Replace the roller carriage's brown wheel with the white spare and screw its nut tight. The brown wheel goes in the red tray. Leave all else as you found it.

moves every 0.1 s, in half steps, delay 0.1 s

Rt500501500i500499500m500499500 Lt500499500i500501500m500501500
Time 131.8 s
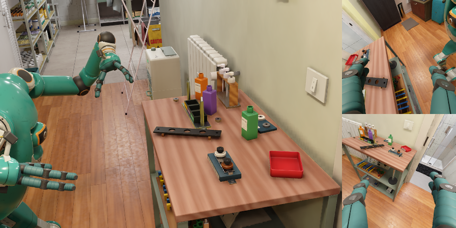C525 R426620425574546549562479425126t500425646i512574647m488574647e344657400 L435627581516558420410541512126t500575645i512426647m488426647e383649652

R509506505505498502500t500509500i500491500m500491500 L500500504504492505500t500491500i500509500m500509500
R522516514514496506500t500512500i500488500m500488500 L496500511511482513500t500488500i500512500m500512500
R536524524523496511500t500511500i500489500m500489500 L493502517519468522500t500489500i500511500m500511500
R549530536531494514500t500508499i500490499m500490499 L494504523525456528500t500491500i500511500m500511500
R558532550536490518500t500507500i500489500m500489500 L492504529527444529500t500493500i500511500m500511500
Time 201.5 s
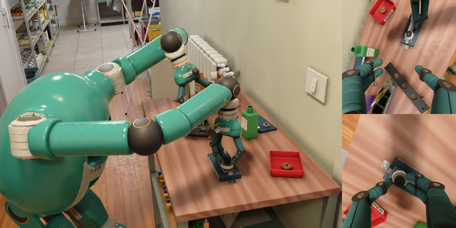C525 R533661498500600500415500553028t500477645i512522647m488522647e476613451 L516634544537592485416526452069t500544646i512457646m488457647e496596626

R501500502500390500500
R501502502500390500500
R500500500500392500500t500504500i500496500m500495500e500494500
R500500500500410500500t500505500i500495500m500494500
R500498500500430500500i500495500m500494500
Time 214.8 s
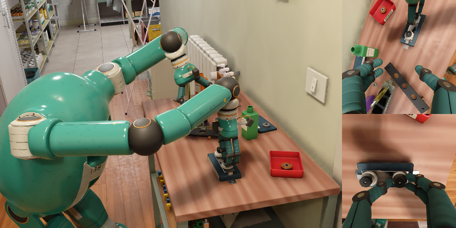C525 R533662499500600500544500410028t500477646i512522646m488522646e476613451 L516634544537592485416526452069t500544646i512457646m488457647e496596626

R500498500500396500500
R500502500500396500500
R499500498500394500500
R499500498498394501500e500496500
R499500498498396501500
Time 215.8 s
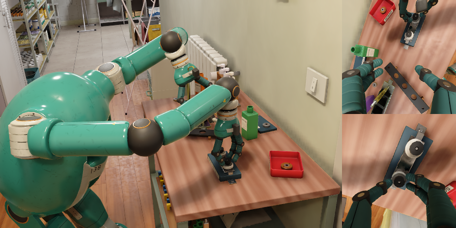C525 R532662498500600500565500576028t500477646i512522646m488522646e476613451 L516634544537591485416526452069t500544646i512457646m488457647e496596626

R502500499500394500500
R502500499498396501500e498496501
R500500500498396501500
R501500502500396500500
R503500501500394500500
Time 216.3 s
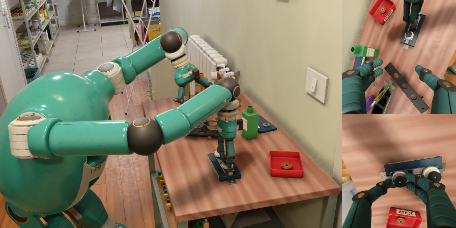C525 R533662498500600500472500596028t500477646i512522646m488522646e476613451 L516634544537592485416526452069t500544646i512457646m488457647e496596626

R502500499500394500500e501496502
R500500500500396500500
R501498502500396500500
R501500502500394500500
R501500502500398500500t500505500i500497501m500496501
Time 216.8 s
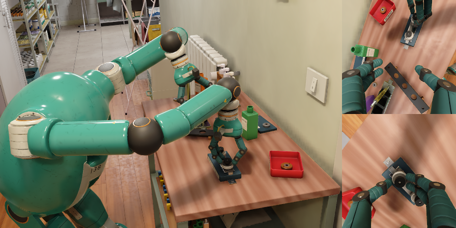C525 R533662498500600500404499529028t500477646i512522646m488522646e476613452 L516634544537592485416526452069t500544646i512457646m488457647e496596626

R500500500500412500500i500496501m500496501e500494500
R500500500499432498500t500506500i500496500m500495500
R500500500499462498500t500506500i500494500m500494500
Rt500505500i500494500m500493500
Rt500500499m500499500
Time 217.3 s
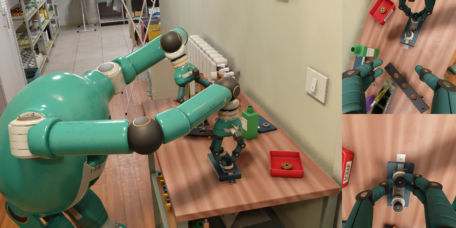C525 R533662498500600500405500469017t500483646i512517647m488518647e476613452 L516634544537592485416526452069t500544646i512457646m488457647e496596626

R500500500500500500500t500503499i500499500m500497499
Rt500515494i500491496m500488495
R500500500500504500500t500527487i500482492m500479491
R500500500500528500500t500534480i500475487m500473487
R500500500500554500500
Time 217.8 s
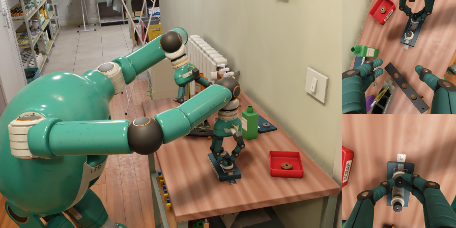C525 R533662498500600500404500472012t500486645i512514646m488515647e476613452 L516634544537592485416526452069t500544646i512457646m488457647e496596626

R500500500500582500500m500474487
R498498501500600500500t500531481e496496497
R498498501502608499500
R498498501502610499500
R498498501500610500500
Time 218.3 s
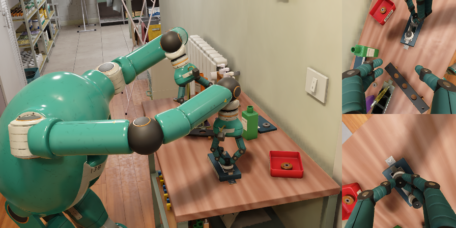C525 R533662498500600500416500555011t500486645i512514646m488515646e476613451 L516634544537592485416526452069t500544646i512457646m488457647e496596626

R498498501500610500500e500496500
R499498503502610499500
R499498503502610499500
R499498503500610500500
R502500504500610500500e502496504
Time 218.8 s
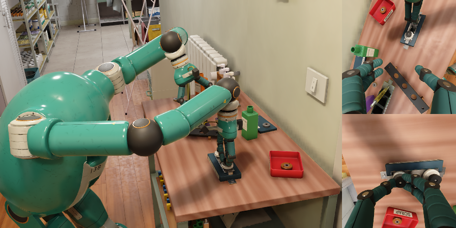C525 R533662498500600500505500600011t500486645i512514646m488515646e476614451 L515634544537592485416526452069t500544646i512457646m488457647e496596626

R502500504500610500500
R502498504501610497500
R502498504501610497500
R504498503502608499500e502496504
R504500503500598500500
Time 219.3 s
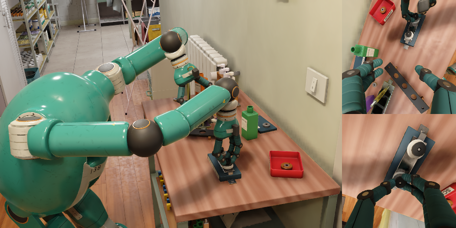C525 R532662498500600500588500547011t500486645i512514646m488515646e476614451 L515634544537592485416526452069t500544646i512457646m488457647e496596626

R504498503500584500500
R504498500502570499500
R504498500499558498500
R504498500499550498500e501494502
R504498500500544500500
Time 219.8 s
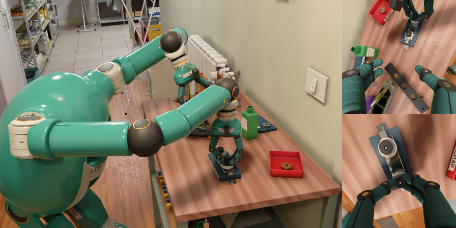C525 R532662499500600500598500479011t500486645i512514646m488515646e476614451 L515634544537591485416526452069t500544646i512457646m488457647e496596626

R504498500500538500500
R504498498499534498500
R504498498501530497500
R504498498502526499500
R504498498500524500500
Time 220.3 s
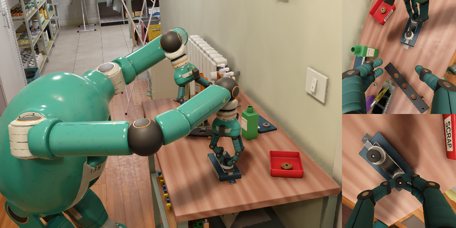C525 R532662499500600500586500448011t500486645i512514646m488515646e476614451 L515634544537591485416526452069t500544646i512457646m488457647e496596626

R504498498500522500500
R504498498499522498500
R504498498499522498500
R504498498500522500500
R504498498500522500500
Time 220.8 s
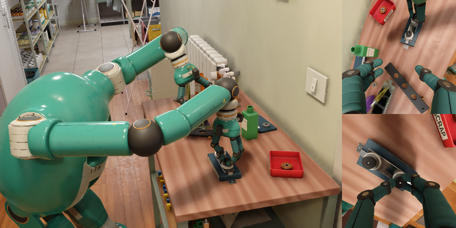C525 R532662499500600500573500431011t500486645i512514646m488515646e476614451 L515634544537591485416526452069t500544646i512457646m488457647e496596626

R504498498500524500500e497492499
R504498498500524500500
R503498496500522500500
R503498496499522498500
R503498496499524498500
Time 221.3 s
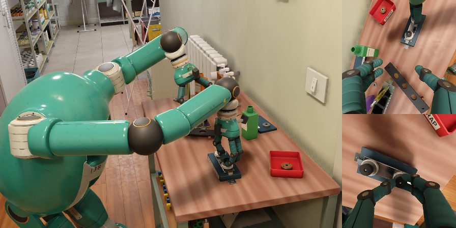C525 R532662499499600500556501417011t500486645i512514646m488515646e476613452 L516634544537592485416526452069t500544646i512457646m488457647e496596626

R501498497500524500500
R501498497500522500500
R501498497500522500500
R501498497500524500500
R501498497500524500500
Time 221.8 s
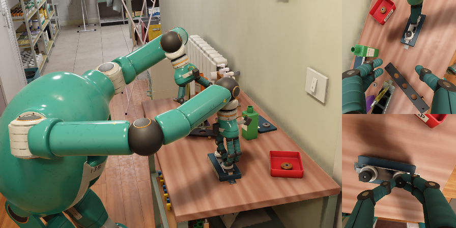C525 R532662499500600500537500407011t500486645i512514646m488515646e476614452 L516634544537592485416526452069t500544646i512457646m488457647e496596626

R501498497500524500500
R501498497500522500500
R501498497500518500500
R500500500500498500500
hold
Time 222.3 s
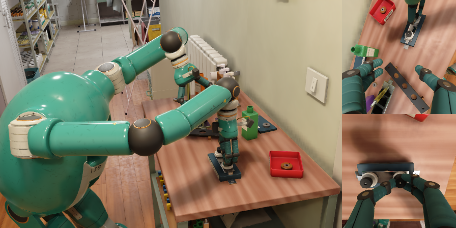C525 R533662499500600500521500402011t500486645i512513646m488515646e476614452 L516634544537592485416526452069t500544646i512457646m488457647e496596626

hold
hold
hold
R500500500500510500500
R500500500500518500500
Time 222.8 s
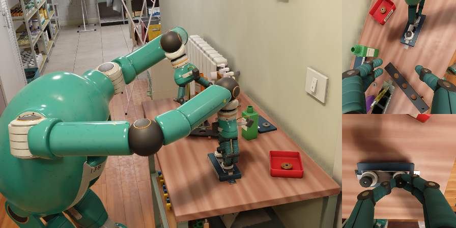C525 R533662499500600500524500403011t500486645i512513646m488515646e476614452 L516634544537592485416526452069t500544646i512457646m488457647e496596626

R500500500500520500500
R500500500500500500500
hold
hold
hold
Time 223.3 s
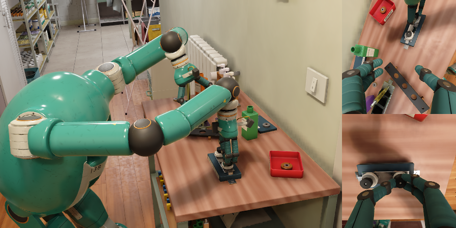C525 R533662499500600500521500402011t500486645i512513646m488515646e476614452 L516634544537592485416526452069t500544646i512457646m488457647e496596626

hold
Rt500528484i500479490m500476489
Rt500513494i500490496m500489496
Rt500499500i500501500m500500501
R500496500t500498500i500502500m500502500
R500480500t500498500i500503500m500503500
R497460499500500500500t500501499i500500499m500499499
R491440500500496496500t500499499i500502499m500501499
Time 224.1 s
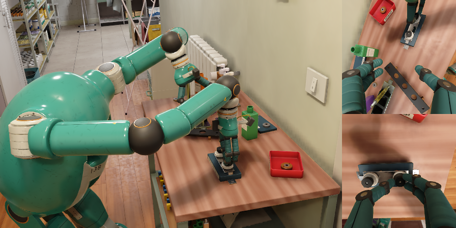C525 R533658499500600500520500402016t500484645i512516646m488518647e476612452 L516634544537592485416526452069t500544646i512457646m488457647e496596626

R486434498501490488500t500489500i500511500m500510500
R478440495502484481500t500479501i500520501m500519500
R470450493502480477500t500473501i500527501m500526500
R465460493501478475500t500471500i500529501m500528500e477480440
R468464493500478478500t500475500i500526500m500525500
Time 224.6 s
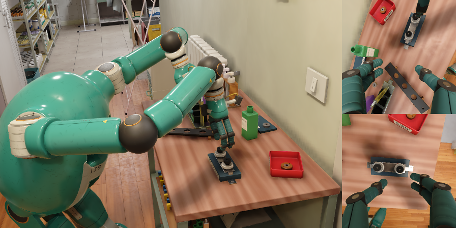C525 R526643498518598503535496406067t500457646i512541647m488542647e472606440 L516634544537592485416526452069t500544646i512457646m488457647e496596626

R472468493501480479500
R478472495500484482500
R480476496499486485500
R483478497500488487500
R485484496502490490500
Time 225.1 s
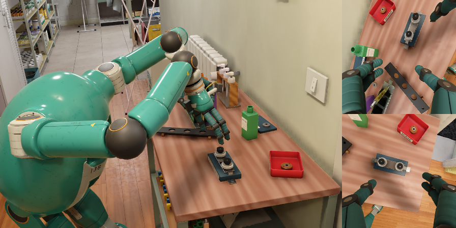C525 R520635496534594506547489413099t500442646i512558647m488558647e467603430 L516634544537592485416526452069t500544646i512457646m488457647e496596626

R490488498502494495500
R495494498501496497500
hold
hold
hold
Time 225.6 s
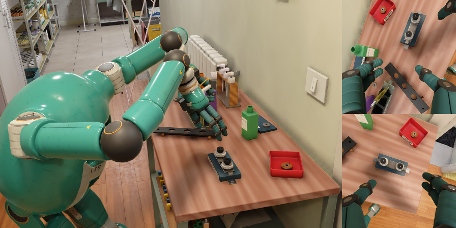C525 R519634496537593508550488414099t500441646i512558646m488558647e465603428 L516634544537592485416526452069t500544646i512457646m488457647e496596626

hold
hold
hold
hold
hold
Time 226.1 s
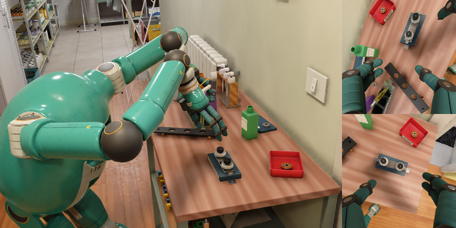C525 R519634496536593508550488414099t500441646i512558646m488558647e466603428 L516634544537592485416526452069t500544646i512457646m488457647e496596626

hold
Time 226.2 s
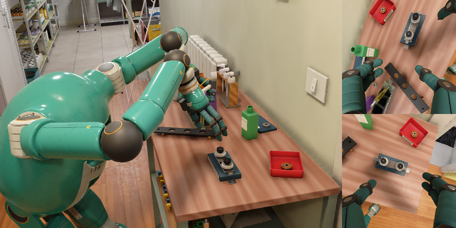C525 R519634496536593508550488414099t500441646i512558646m488558647e465603428 L516634544537592485416526452069t500544646i512457646m488457647e496596626

hold
hold
hold
hold
hold
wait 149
done
